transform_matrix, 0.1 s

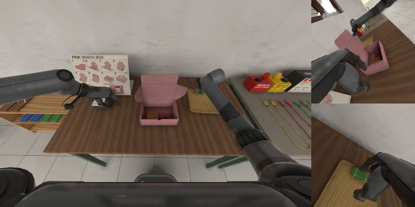R 700 -335 873, -1 0 -100, 97 -24 -1, 35, tips 17 11 123, 27 81 125, 6 44 75, -13 40 67. L 478 233 975, 7 -19 -98, -33 92 -21, 19, tips 17 -22 124, 26 -71 125, 6 -44 75, -13 -40 67. Base. Head 0 52. Camera 126 0 1426, 62 0 -78, 0 -100 0
right matrix: 0.240 0.971 -0.006 0.700 0.971 -0.240 0.004 -0.335 0.003 -0.007 -1.000 0.873; gripper: 0.035; thumb: 0.017 0.011 0.123; index: 0.027 0.081 0.125; middle: 0.006 0.044 0.075; ring: -0.013 0.040 0.067
left matrix: -0.941 -0.331 0.070 0.478 -0.338 0.921 -0.194 0.233 0.000 -0.207 -0.978 0.975; gripper: 0.019; thumb: 0.017 -0.022 0.124; index: 0.026 -0.071 0.125; middle: 0.006 -0.044 0.075; ring: -0.013 -0.040 0.067
base: 0.000 0.000 0.000
head: 0.000 0.899

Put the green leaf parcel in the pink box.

right matrix: 0.254 0.967 0.002 0.740 0.967 -0.254 -0.006 -0.361 -0.006 0.003 -1.000 0.867; thumb: 0.017 0.010 0.123; index: 0.027 0.082 0.125; middle: 0.006 0.044 0.074
left matrix: -0.941 -0.331 0.069 0.478 -0.338 0.921 -0.195 0.233 0.001 -0.207 -0.978 0.975; thumb: 0.017 -0.021 0.123; ring: -0.013 -0.040 0.066
